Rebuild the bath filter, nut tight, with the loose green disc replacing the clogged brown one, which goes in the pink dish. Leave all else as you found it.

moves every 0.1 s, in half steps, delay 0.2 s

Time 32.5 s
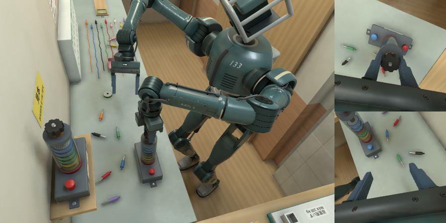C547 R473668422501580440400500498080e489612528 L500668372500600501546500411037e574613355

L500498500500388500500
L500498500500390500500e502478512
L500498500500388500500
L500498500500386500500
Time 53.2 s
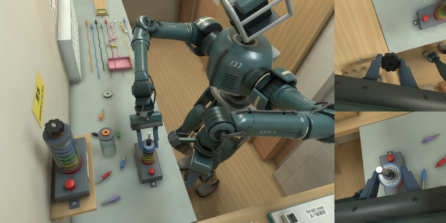C547 R501684368516579441404500473045e489624474 L530654326486598486528517594035e613606343

R500456502
R500456500
R500454500
R500454500
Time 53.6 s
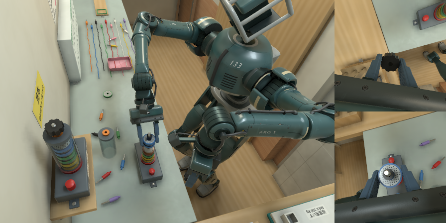C547 R501674368516579441404499473045e490621475 L530654326486598486528517594035e613606343

R500456500
R500456500
R500458500
R500456500
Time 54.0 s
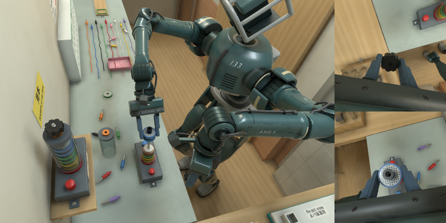C547 R501664368516579441404499473045e491617476 L530654326486598486528517594035e613606343

R499458506500502500500
R495460523500508500500
R490468545500516500500e501460551 L500500500
R484488566500524500500e500454571
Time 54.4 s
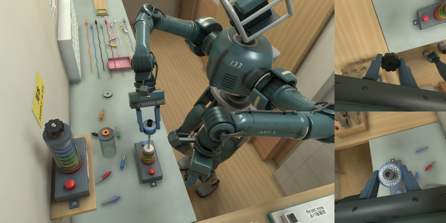C547 R501655369515579441403500475045e492613477 L530654326486598486528517594035e613606343

R482510580500530500500
R486530571500526500500
R488540553500520498500
R491544535500514498500
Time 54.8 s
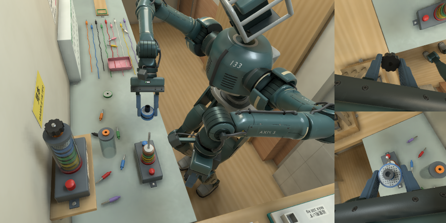C547 R497654384504579439400499493045e492604491 L530654326486598486528517594035e613606344

R494546529502510500500
R494544529502510500500
R494542529500510500500
R494544529500510500500
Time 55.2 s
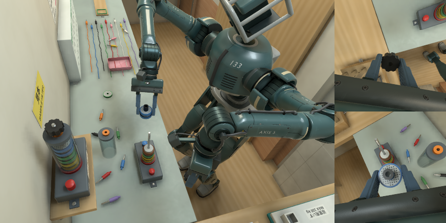C547 R496664392498579439400500503045e492602498 L530654326486598486528517594035e613606344

R494546527500510500500
R494544527500512500500
R494542527500512500500e497504508
R494542527502510500500e486518512
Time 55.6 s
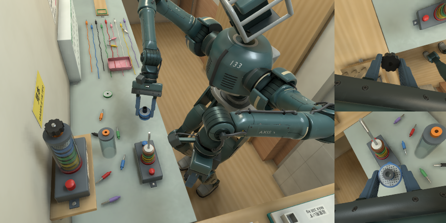C547 R494673398494579439401500511045e492601501 L530654326486598486528517594035e613606344

R492544529502510500500e482528516
R492544529500510502500e479534517
R496544528500510500500e475542521
R494542527500510500500e475548523
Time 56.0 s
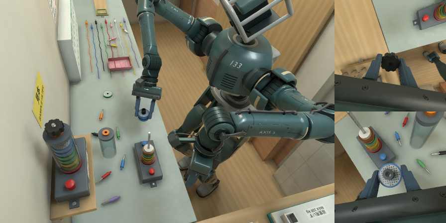C547 R493683404489580441402500519045e490604503 L530654326486598486528517594035e613606344

R492544527500512500500e475554523
R495544523498510500500e481546518
R495542520500508500500
R496544514
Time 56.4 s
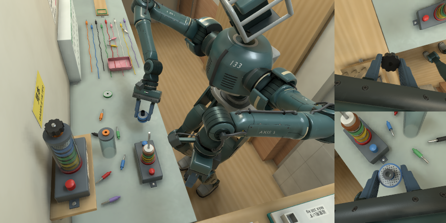C547 R491693410484579441404500527045e485614508 L530654326486598486528517594035e613606344

R499544510500502500500
R499544506
R500544502500502500500e491530491
R500540500
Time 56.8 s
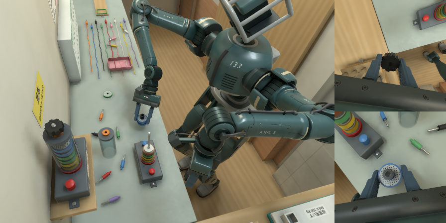C547 R491702413482579442404500530045e482622509 L530654326486598486528517594035e613606344

R500538500e490540501
R500530500e491542505
R500522502e495532503
hold
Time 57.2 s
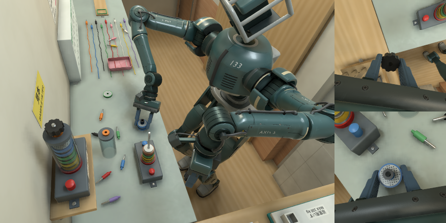C547 R491711413482580442405500530045e480630508 L530654326486598486528517594035e613606344

hold
R500506502500500500500
hold
hold
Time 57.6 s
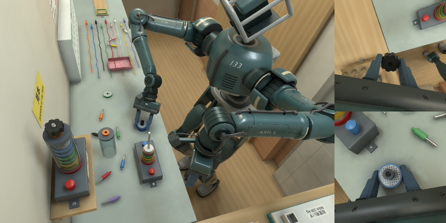C547 R491712413482579442405500530045e479633508 L530654326486598486528517594035e613606344

R500502500
R500500500500500500515
R500498500
hold
hold
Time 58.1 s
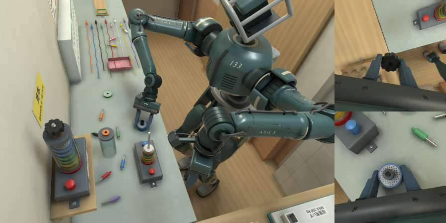C547 R491712413481579442405500530050e479634508 L530654326486598486528517594035e613606344

R500496502
R503482508
R506464517
R508442527
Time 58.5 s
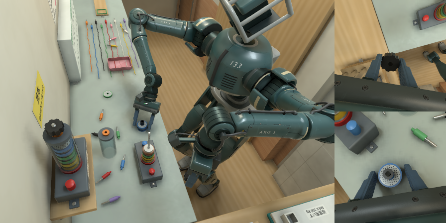C547 R491711413481579442405500530060e479633509 L530654326486598486528517594035e613606344

R512426530500498500500e516444541
R515420510502490500500
R515422482502482500497
R512436445500474498500
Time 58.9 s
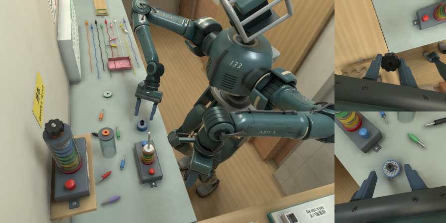C547 R493698419482579441404500529060e482626516 L530654326486598486528517594035e613606344

R509450421500470498500
R509458410500468500500
R509458410500466500500
R508458412500466500500
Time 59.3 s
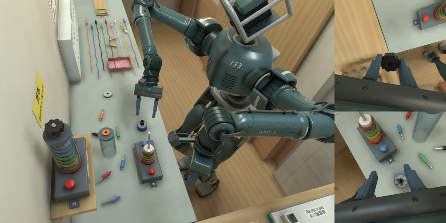C547 R495684406494579439400500510057e484615511 L530654326486598486528517594035e613606344

R508460412500466500497
R511472409498468500500
R513490409498472500500
R513518421500482502500
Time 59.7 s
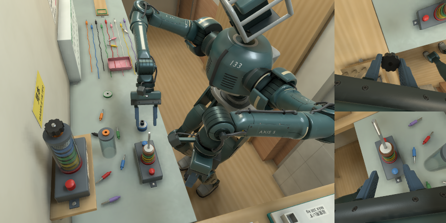C547 R497676386509579440401500485054e484618496 L530654326486598486528518594035e613606344

R513540437500490502500
R508544457
R504534472498500500500
R502518488
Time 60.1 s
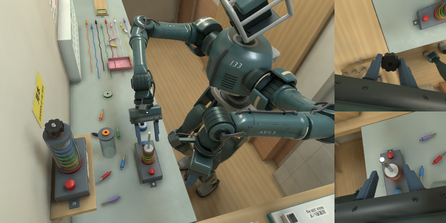C547 R500681371516580442404500473054e486627479 L530654326486598486528517594035e613606344

hold
R500500500
hold
R500500500500500500493
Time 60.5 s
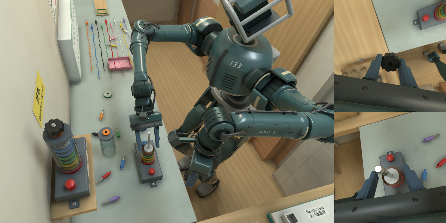C547 R501684368516579441404500473054e487630475 L530654326486598486528517594035e613606344

R500506500
R500512500
R500510500500500500493
R500504500
hold
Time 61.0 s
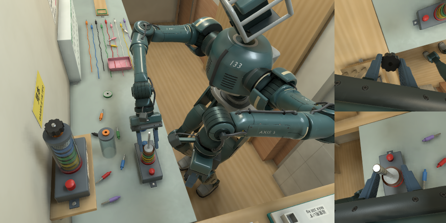C547 R501685368516579441404500473043e487630475 L530654326486598486528517594035e613606344

R500500500500500500493
hold
R500500500500500500493
hold
